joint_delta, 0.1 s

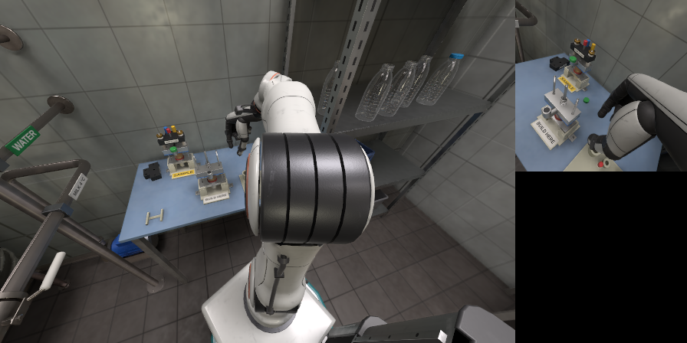R joints 42 -6 109 18 70 -70, 500 -199 1035, 1 21 -98, 100 -2 0, 23, tips 21 35 176, 21 98 178, 9 61 106, -14 57 94, -30 55 85. Torso joints 391. Base. Camera 3 103 1461, 54 -46 -70, -65 -76 0

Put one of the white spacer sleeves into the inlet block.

R547507542533450479499t500500500i500500500m500500499l500500500 B500500500
